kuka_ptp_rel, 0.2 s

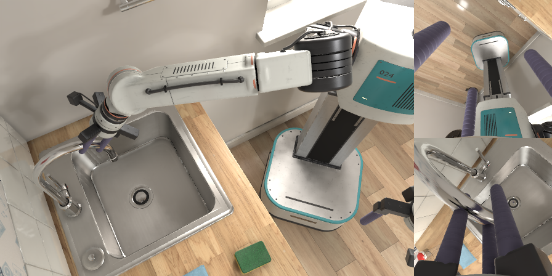R joints 133 -1 -70 88 69 -50 -17, 552 -755 479, 28 -50 -82, -78 -62 12, 35. L joints 151 4 44 82 6 -96 73, 566 -20 532, 0 0 -100, 0 -100 0, 116. Torso joints 785. Camera 841 -357 1276, -44 -13 -89, -29 96 0

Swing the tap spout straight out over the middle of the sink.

R: PTP_REL {A1 -0.01, A2 0.17, A3 0.08, A4 -0.16, A5 -0.04, A6 0.00, A7 -0.07}
R: GRIP(73.3)
L: PTP_REL {A1 -0.08, A2 -0.10, A3 0.00, A4 -0.13, A5 0.03, A6 -0.05, A7 0.01}
